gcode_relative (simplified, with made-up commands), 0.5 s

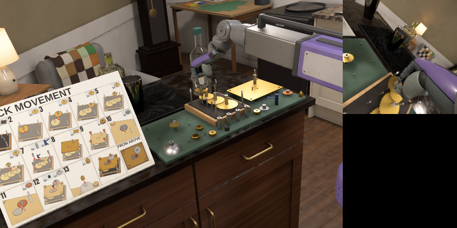R 716 335 115, 0 1 -100, 75 66 1, 0, tips 15 39 121, 16 61 122, 7 33 72, -8 28 66, -16 30 57. Base. Camera -412 626 599, 88 -13 -45, -21 -97 -12

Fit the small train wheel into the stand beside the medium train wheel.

G91 G1 X-0.3 Y0.3 Z-3.5
